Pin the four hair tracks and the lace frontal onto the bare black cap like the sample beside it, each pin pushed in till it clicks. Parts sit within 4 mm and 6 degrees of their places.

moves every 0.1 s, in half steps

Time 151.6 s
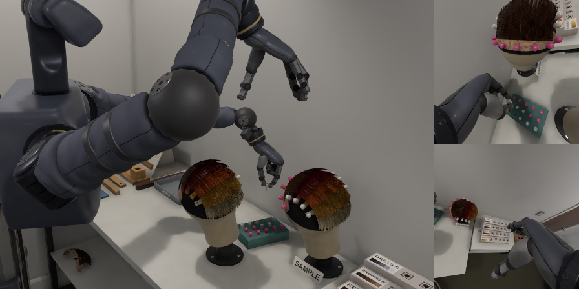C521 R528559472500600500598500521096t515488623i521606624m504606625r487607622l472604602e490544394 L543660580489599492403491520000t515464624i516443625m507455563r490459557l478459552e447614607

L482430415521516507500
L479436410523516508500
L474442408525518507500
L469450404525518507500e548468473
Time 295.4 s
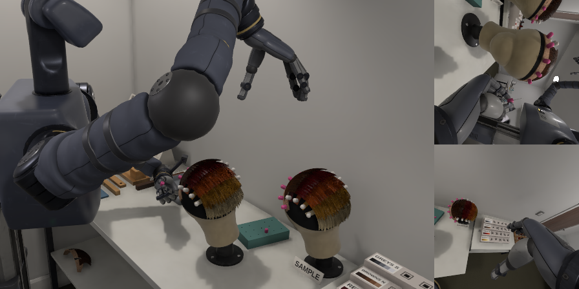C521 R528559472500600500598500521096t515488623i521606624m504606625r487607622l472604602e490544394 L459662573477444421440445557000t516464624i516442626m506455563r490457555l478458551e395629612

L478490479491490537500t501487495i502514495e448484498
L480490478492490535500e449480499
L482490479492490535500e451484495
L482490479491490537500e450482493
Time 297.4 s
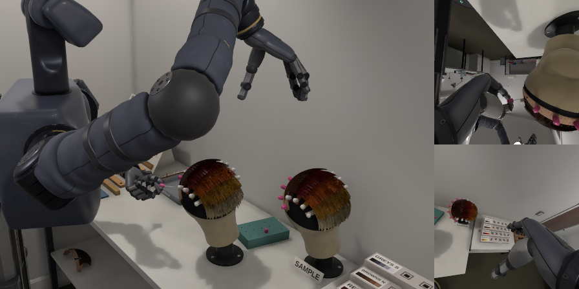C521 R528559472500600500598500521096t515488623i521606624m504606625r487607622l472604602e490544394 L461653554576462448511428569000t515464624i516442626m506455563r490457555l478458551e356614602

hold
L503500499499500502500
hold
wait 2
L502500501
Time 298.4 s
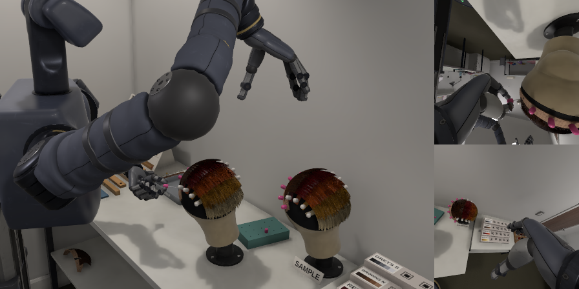C521 R528559472500600500598500521096t515488623i521606624m504606625r487607622l472604602e490544394 L463653554577463449512429569000t515464624i516442626m506455563r490457555l478458551e357617601

L509502499e503516492
L510502501e504516495
L510502501e504516495
L508500501e502514494
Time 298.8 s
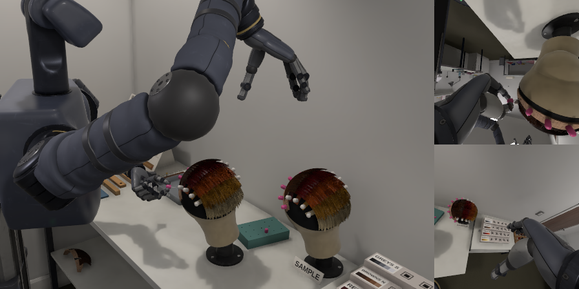C521 R528559472500600500598500521096t515488623i521606624m504606625r487607622l472604602e490544394 L465654554577463449511429569000t515464624i516442626m506455563r490457555l478458551e357620599

hold
hold
hold
L508500501t501484494i503517493r500500501
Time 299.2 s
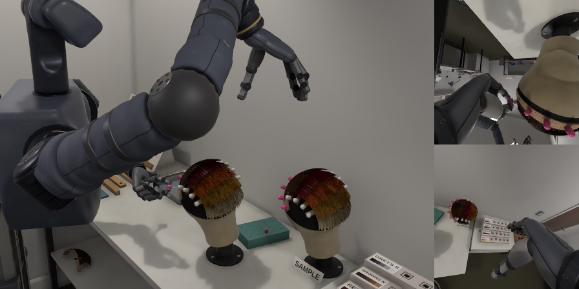C521 R528559472500600500598500521096t515488623i521606624m504606625r487607622l472604602e490544394 L466654554578463449511429569000t515464624i516442626m506455563r490457555l478458551e357621599

L515500501t502476490i505526488e510516497
L518502502t503474489i505527487e511524493
L521502501e512522496
L521502501i505527487
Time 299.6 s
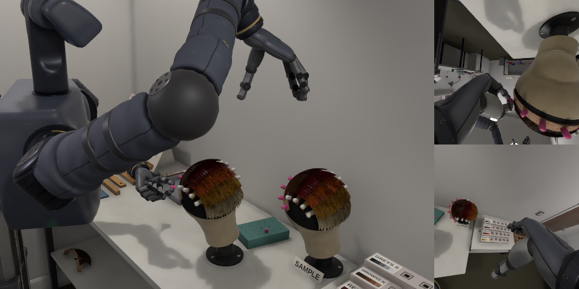C521 R527559472500600500598500521096t515488623i521606624m504606625r487607622l472604602e490544394 L468654554577463449512429569000t515463624i516443625m506455563r490457556l478458551e359625598

L523502502
L526502503
L526502503
hold
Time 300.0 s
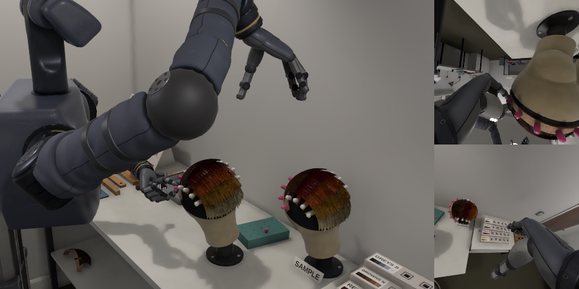C521 R527559472500600500598500521096t515488623i521606624m504606625r487607622l472604602e490544394 L471655554577463448512429569000t513463623i516443625m506455563r490457556l478458551e362627599

hold
hold
hold
L508498501t504481492i504521491
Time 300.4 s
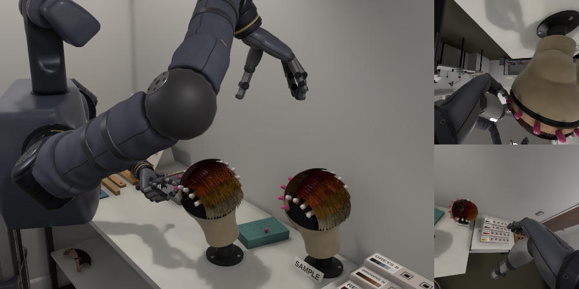C521 R527559472500600500598500521096t515488623i521606624m504606625r487607622l472604602e490544394 L471655554577463448512429569000t513463623i516443625m506455563r490457556l478458551e362627599

L500498500t501493498i501507498
L501498498t500501500i500499500
L499498497t499502500i500498500
L488498498t500503500i500497500
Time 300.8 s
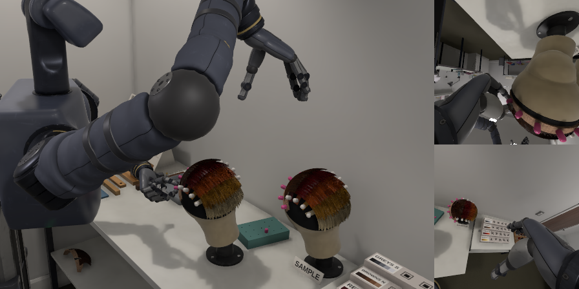C521 R528559472500600500598500521096t515488623i521606624m504606625r487607622l472604602e490544394 L471655554578463449512429569002t513465624i516441626m506455563r490457556l478458551e361626599

L477496498501502498500t500502500e478502479
L470496502505506491500e473510469
L470500506511510487500t501501500m500502503r500502504l500502503e479508475
L478506515518514481500m500501507r500501504l500501503e494506492
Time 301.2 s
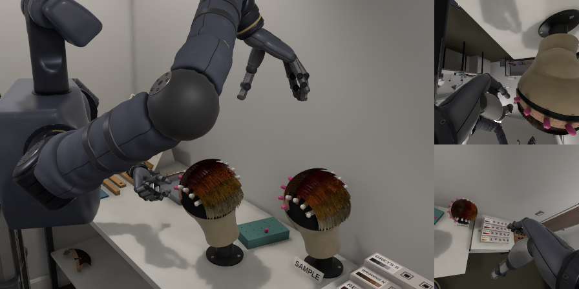C521 R528559472500600500598500521096t515488623i521606624m504606625r487607622l472604602e490544394 L465654554573461444510425566005t513467624i516439626m506456564r490457557l478458551e356627594

L485508524520516475500i500499500m500499506r500501504l501502506e508506503
L494512530520518473500t501501501m500500504r500500504l500501504e519510511
L501514532522520474500m500500502l500500503e528512516
L507516534522520474500m500500502l500500502
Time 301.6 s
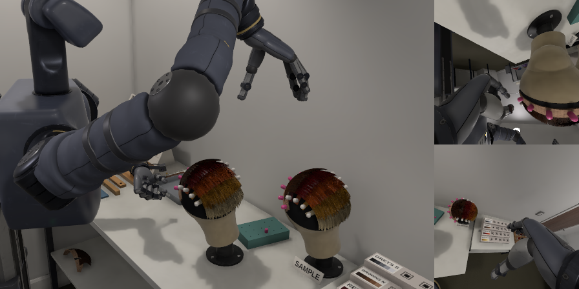C521 R528559472500600500598500521096t515488623i521606624m504606625r487607622l472604602e490544394 L463657560557458429503415553006t514468625i516438626m507456570r490458563l478460557e360629596

L511518536522518474500m500500502r500500502
L517520536522518474500m500500502
L519518535522518474500m500500502r500501501l501500501
L523518536522518474500m500500502r500501501
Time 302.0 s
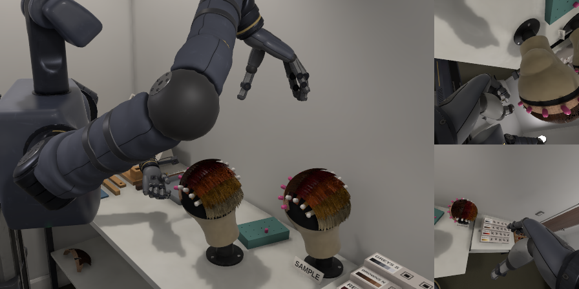C521 R528559472500600500598500521096t515488623i521606624m504606625r487607622l472604602e490544394 L465661567538461416492408539007t514469625i516438626m507456572r490458565l478460558e369633600

L526520535522518474500
L528520534524518475500r500501501l500501501
L531518532523518476500
L533518531521520476500
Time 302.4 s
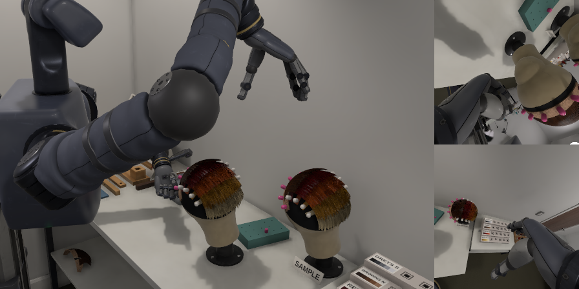C521 R528559472500600500598500521096t515488623i521606624m504606625r487607622l472604602e490544394 L470665573521469407479406527006t514469625i516438626m507456574r490460566l479461559e380636603

L536518530522520474500
L537518526522518474500
L540518525522518474500
L541518523522518474500
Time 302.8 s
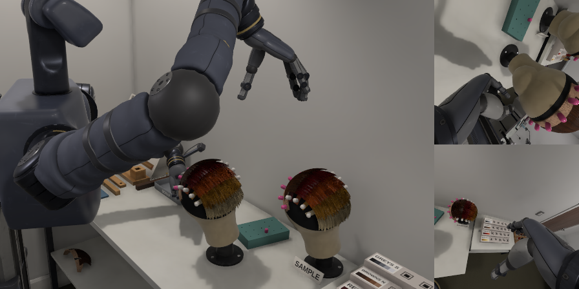C521 R528559472500600500598500521096t515488623i521606624m504606625r487607622l472604602e490544394 L478670580500484401462409515006t514469625i516438626m507456574r490460566l479461560e394639605

L543516522522518474500
L544516520524518475500
L544516518524518475500
L545516516522518474500
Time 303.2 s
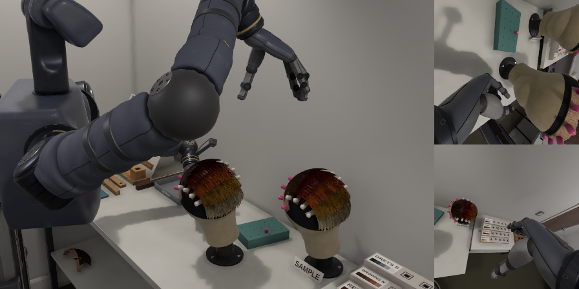C521 R528559472500600500598500521096t515488623i521606624m504606625r487607622l472604602e490544394 L487674585485502401446416507006t514469625i516438626m507456574r490460566l479461560e407640605

L548514515522518474500
L549514511522518474500
L550514509522518474500
L551514506522518474500
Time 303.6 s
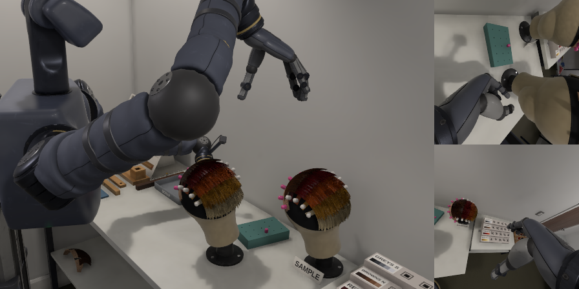C521 R528559472500600500598500521096t515488623i521606624m504606625r487607622l472604602e490544394 L497678588473521406431427503006t514469625i516438626m507456574r490460566l479461560e420640603

L553512506522518474500
L552512502522518474500
L553512500523518472500
L554512498523518472500
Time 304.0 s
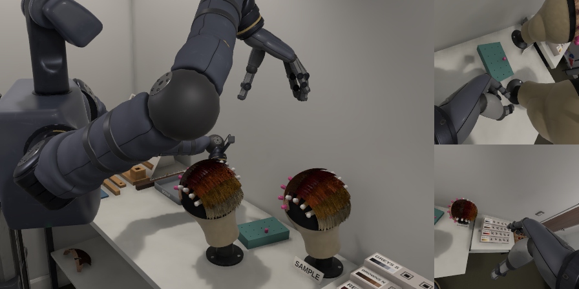C521 R528559472500600500598500521096t515488623i521606624m504606625r487607622l472604602e490544394 L508682589467542415418442503006t514469625i516438626m507456574r490460566l479461560e431639601

L553512494524518475500
L554510492524518475500
L554510492522518474500
L555510488522518474500
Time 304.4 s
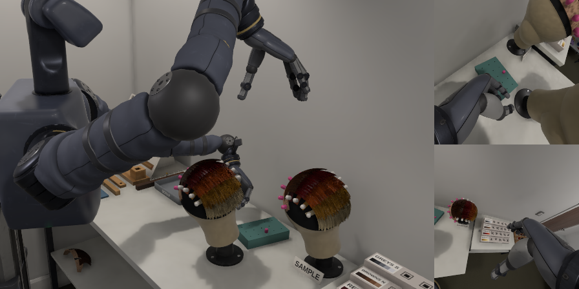C521 R528559472500600500598500521096t515488623i521606624m504606625r487607622l472604602e490544394 L520685588466562429409458507006t514469625i516438626m507456574r490460566l479461560e441637597

L554510485522518474500
L553510483522518474500
L554510481523518472500
L552510480523518472500
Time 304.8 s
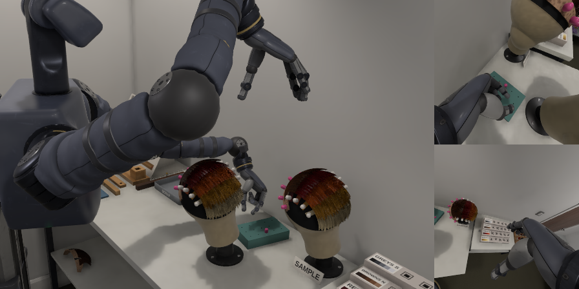C521 R528559472500600500598500521096t515488623i521606624m504606625r487607622l472604602e490544394 L532688585471578445404475515006t514469625i516438626m507456574r490460566l479461560e448636593

L548510479522518474500
L544512478522518474500
L540512478522518474500
L529514479519516477500
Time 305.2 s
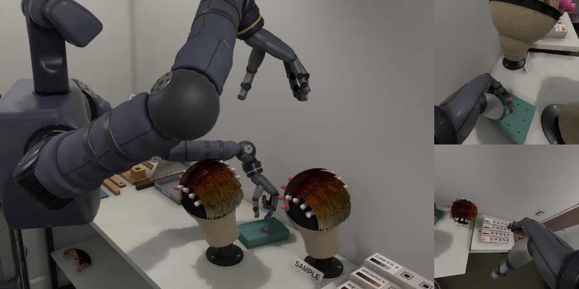C521 R528559472500600500598500521096t515488623i521606624m504606625r487607622l472604602e490544394 L542691581481591462404491525006t514469625i516438626m507456574r490460566l479461560e453637588

L521514484516514478500
L510512491512510485500
L503508497508506490500
hold
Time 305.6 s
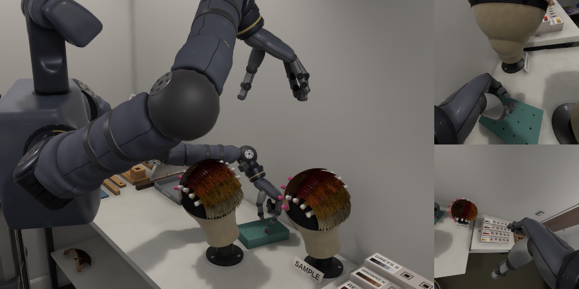C521 R528559472500600500598500521096t515488623i521606624m504606625r487607622l472604602e490544394 L545694579490595472406499533006t514469625i516438626m507456574r490460566l479461560e452639587

hold
hold
hold
hold
L500508500
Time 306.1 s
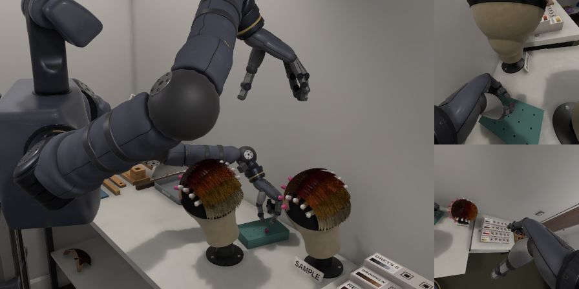C521 R528559472500600500598500521096t515488623i521606624m504606625r487607622l472604602e490544394 L545694579490596472406500533006t514469625i516438626m507456574r490460566l479461560e451639587

L501518498
L501526498
L500528500
L500522500
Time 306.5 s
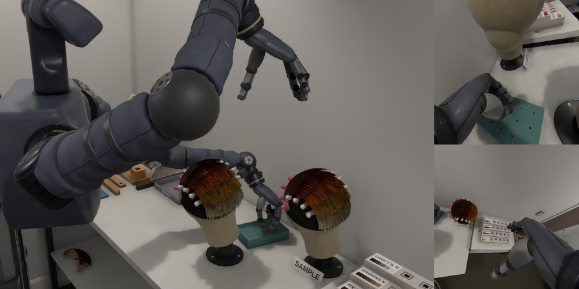C521 R528559472500600500598500521096t515488623i521606624m504606625r487607622l472604602e490544394 L545700579490596472406500533006t514469625i516438626m507456574r490460566l479461560e453640585

L501516498
L500510500
hold
hold
Lt501494500i500505500
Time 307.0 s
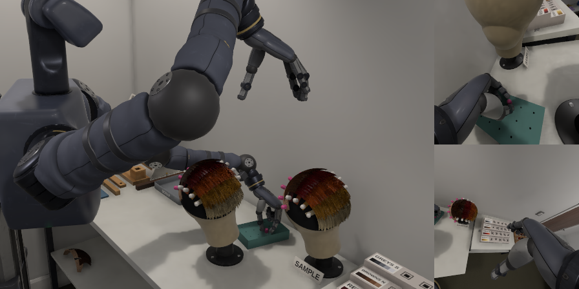C521 R528559472500600500598500521096t515488623i521606624m504606625r487607622l472604602e490544394 L546701579490596472406500533006t514468625i516438626m507456574r490460566l479461560e454640584

Li500506500
Lt500494500i500506500
Lt500497499i500504499
Lt501491497i502509497m500500499r500500499l500499499
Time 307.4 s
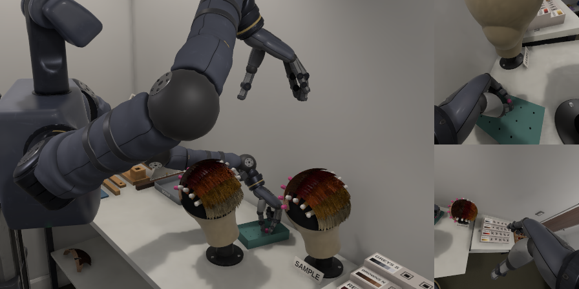C521 R528559472500600500598500521096t515488623i521606624m504606625r487607622l472604602e490544394 L546701579490596472406500533001t515465625i516441626m507456574r490460566l479461560e454640584

Lt501486495i502514495m500500497r500500497l501500497
L500498500t502484494i503515494l501499497
L500488500m500500497r500500497
L500474500m500500497r500500497l501500497
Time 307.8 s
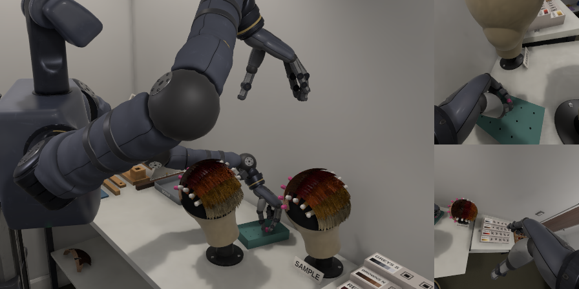C521 R528559472500600500598500521096t515488623i521606624m504606625r487607622l472604602e490544394 L546700579490596472406500533000t515463624i517442626m507456570r490460562l479460557e453640584

L498460499m500500497r500500497l500500498
L497448501501500498500
L490434503501500496500t502486495m500500497r500500497l500500498e471492534
L480422510503498492500
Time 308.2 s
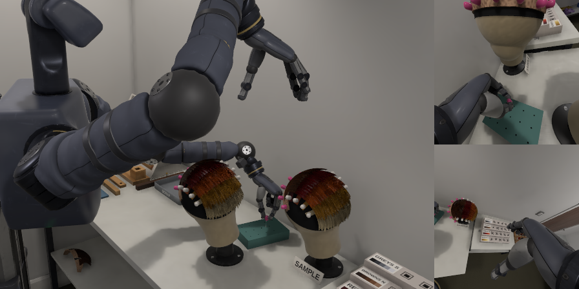C521 R528559472500600500598500521096t515488623i521606624m504606625r487607622l472604602e490544394 L545689579492596473406501533000t515463624i517442626m507456567r491460560l479460554e449639589

L459420519502498488500
L437422526503500486500m500500497r499499498l500499498
L419430530504500484500
L411440530504498482500
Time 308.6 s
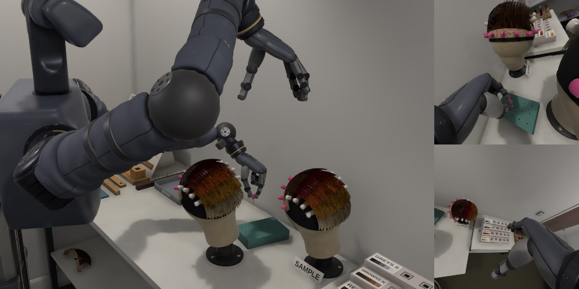C521 R528559472500600500598500521096t515488623i521606624m504606625r487607622l472604602e490544394 L530672585504597477406511532000t515463624i517442626m507456564r490459557l478459552e432638601

L404450525502498482500m500499499r500498499l500499499
L401458520503498480500
L402466514505498481500
L406472509505500481500e375446529
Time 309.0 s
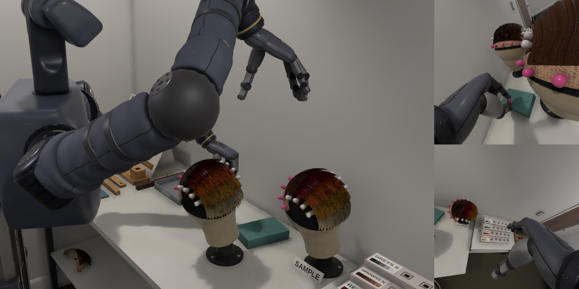C521 R528559472500600500598500521096t515488623i521606624m504606625r487607622l472604602e490544394 L510663589519596480408524531000t515463624i517442626m507455563r490458556l478459551e405633610

L413478501505500481500e384460509
L417482494506500479500e393506472
L419486490506498479500e394536445
L408488484505496474500e382540421
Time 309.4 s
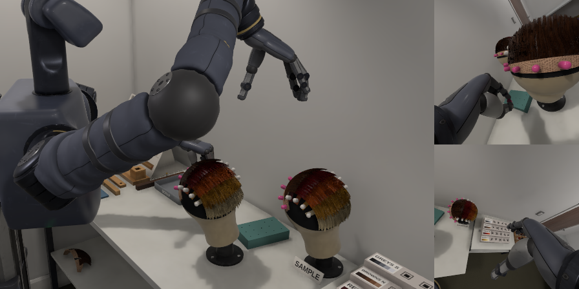C521 R528559472500600500598500521096t515488623i521606624m504606625r487607622l472604602e490544394 L493658588535593484413538531000t515463624i517442626m507455563r490458556l478459551e380632606

L399490474507496469500e372538395
L399492462510496465500
L404496453510496465500
L418500445510496465500t503486495r500499500
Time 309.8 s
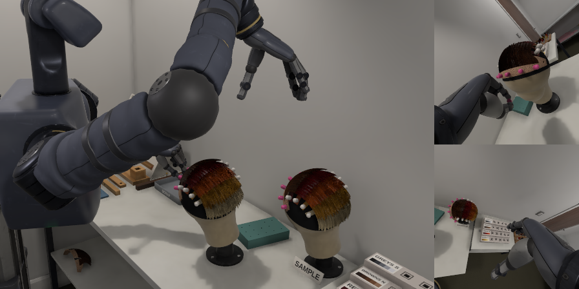C521 R527559472500600500598500521096t515488623i521606624m504606625r487607622l472604602e490544394 L474656580555583490423554532000t515463624i517442626m507455563r490458556l478459551e354638580

L431502439509496463500
L441504434509496463500
L449506429509496463500e478504320
L461506424509498463500e496494335
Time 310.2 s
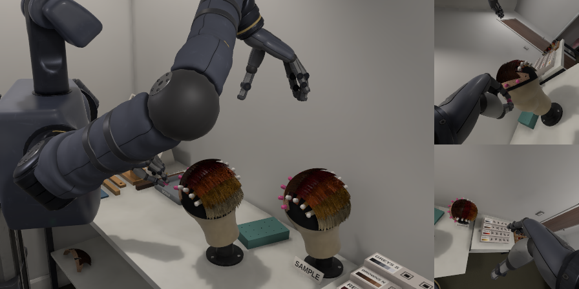C521 R528559472500600500598500521096t515488623i521606624m504606625r487607622l472604602e490544394 L461656565577563499441573535000t516464624i517442626m507455563r490457556l478459551e342641542

L471506426509498463500e506484360
L481508427509496463500e508478390
L490510428509496463500e510480419
L498510434509498463500e514490443
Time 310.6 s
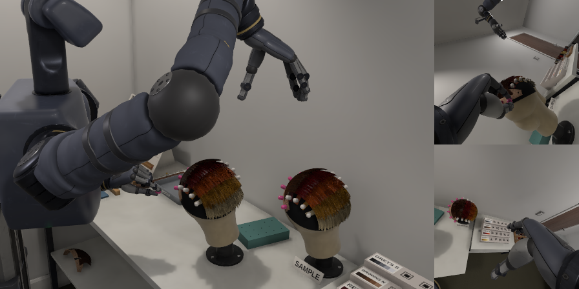C521 R528559472500600500598500521096t515488623i521606624m504606625r487607622l472604602e490544394 L457656550592540505462583540000t516464624i517442626m507455563r490457556l478459551e343636517

L509508439508498465500e517502466
L519508454508498467500e519518488
L523506470506498470500e519528505
L522504485506498479500e516528514
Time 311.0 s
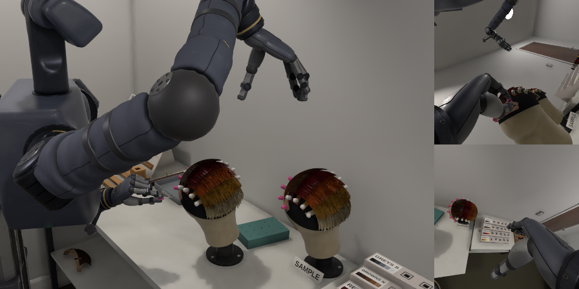C521 R528559472500600500598500521096t515488623i521606624m504606625r487607622l472604602e490544394 L461656541598517509481588544000t516464624i517442626m507455563r490457556l478459551e347639513

L518504496502500488500e511522517
L510502501502500494500e506512513
L504500501501500498500
hold
hold
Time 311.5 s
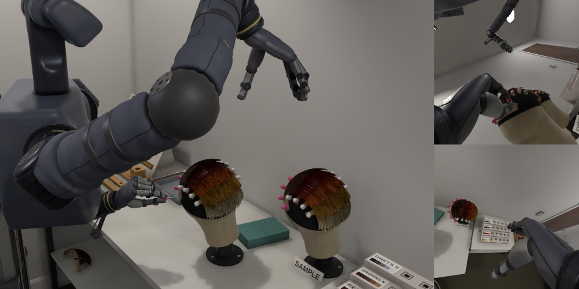C521 R528559472500600500598500521096t515488623i521606624m504606625r487607622l472604602e490544394 L463657541599513509484588544000t516464624i517442626m507455563r490457556l478459551e349642515

hold
L502500501
L504500501e498502512
L508500503e495504519
L509500505e496506522
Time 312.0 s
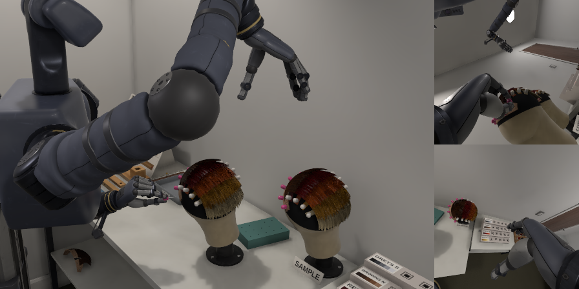C521 R528559472500600500598500521096t515488623i521606624m504606625r487607622l472604602e490544394 L464657541599513509484588544000t516464624i517442626m507455563r490457556l478459551e349643517

L509500505e497506520
L509500503e497506520
L509500503e499506521
L509500503e498506523
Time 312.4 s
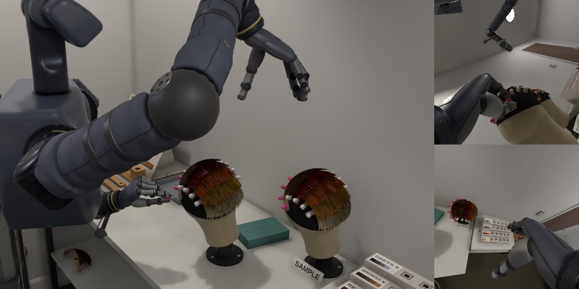C521 R528559472500600500598500521096t515488623i521606624m504606625r487607622l472604602e490544394 L466657542599513509484588544000t516464624i517442626m507455563r490457556l478459551e348644522

L508500503t503486495e498504516
hold
hold
hold
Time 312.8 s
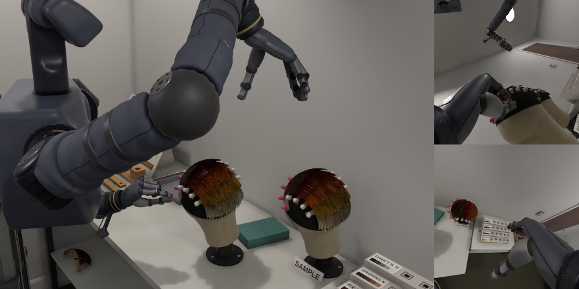C521 R528559472500600500598500521096t515488623i521606624m504606625r487607622l472604602e490544394 L467657543599513509484588544000t516464624i517442626m507455563r490457556l478459551e348645524

L507500505t503483494i502517493e502504511
L514502507t504474489i504525488e505510521
L518502509t504473488i504527487e508514520
L518502509
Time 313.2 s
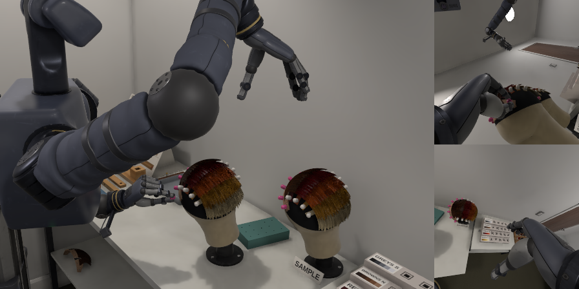C521 R527559472500600500598500521096t515488623i521606624m504606625r487607622l472604602e490544394 L469657544599513509485588544000t516463624i516443625m507455563r490457556l478459551e349646527

L518502509t504473488
L522502510
L524502509
L524504509e520516499
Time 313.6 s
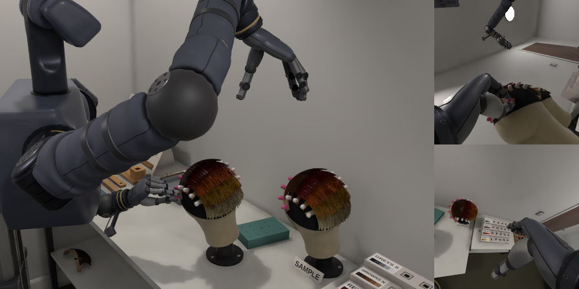C521 R527559472500600500598500521096t515488623i521606624m504606625r487607622l472604602e490544394 L472657545599513509485588544000t517463624i517443625m507455563r490457556l478459551e351649529

hold
L514502507t501473488
hold
hold
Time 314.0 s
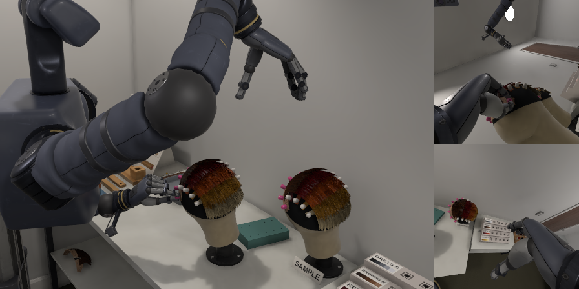C521 R527559472500600500598500521096t515488623i521606624m504606625r487607622l472604602e490544394 L472657545599513509485588544000t517463624i517443625m507455563r490457556l478459551e352649528

L508502503t501479492i503521491
L501500498t501493498i501507498e492496506
L501500498t501501500i500499500
L500500500t501502500i500498500
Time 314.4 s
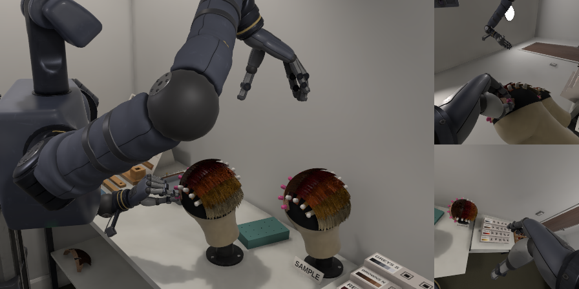C521 R528559472500600500598500521096t515488623i521606624m504606625r487607622l472604602e490544394 L472657545599513509484588544001t517464624i517441626m507455563r490457556l478459551e351648529

L492500497t500503500i499497500
L480500491t500499500i500501500
L463498485t500504500i499496500m500500501e472470490
L447498481t499513500i499488500m500500502r500500503l501502503e461456490
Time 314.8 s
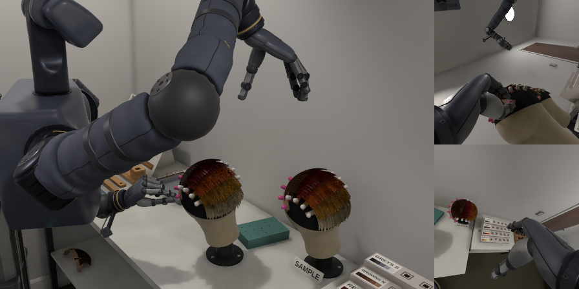C521 R528559472500600500598500521096t515488623i521606624m504606625r487607622l472604602e490544394 L469657544599513509484588544003t517466624i517440626m507455563r490457556l478459551e348645527

L429498479t499515500i499486500m500501507r500503506l501502505e457442478
L417498477t499511500m500500506r500501504l500501504e459436460
L420500480t499505500m499500506r500503504l500500502e470440453
L433500486m499501505r500502503l500500502e481450459
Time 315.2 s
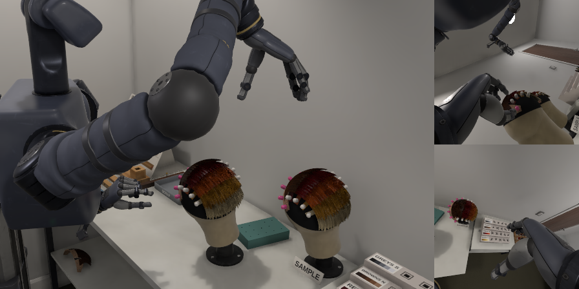C521 R528559472500600500598500521096t515488623i521606624m504606625r487607622l472604602e490544394 L454657539599513509484588544024t516480624i516426626m507456569r490459561l478460555e339632520

L452500491m500501504r500501503e489466473
L472500496m500500502r500500502l500500502e493480485
L487500500r500500502l500500502
L496500501r500500502
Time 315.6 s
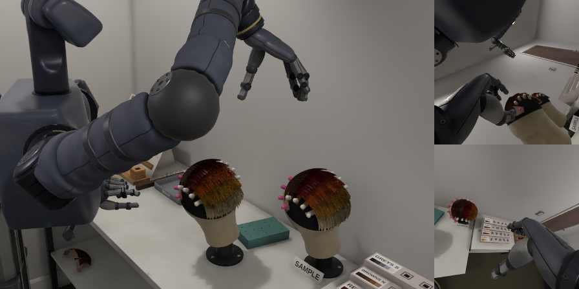C521 R528559472500600500598500521096t515488623i521606624m504606625r487607622l472604602e490544394 L444656538599513509484588544025t515481624i516425626m506456574r490460565l478461558e337627516

Lr500499501
Lm500500501l501500501
hold
hold
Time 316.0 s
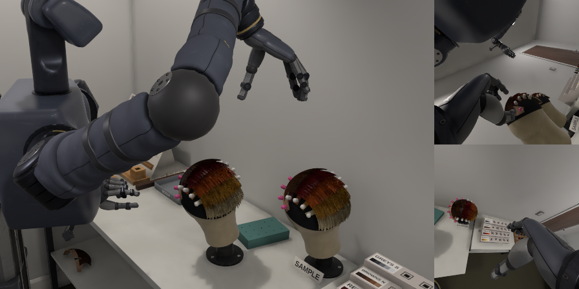C521 R528559472500600500598500521096t515488623i521606624m504606625r487607622l472604602e490544394 L444656538599513509484588544026t515481624i516425626m506456574r490460566l479461559e337627516

hold
hold
hold
hold
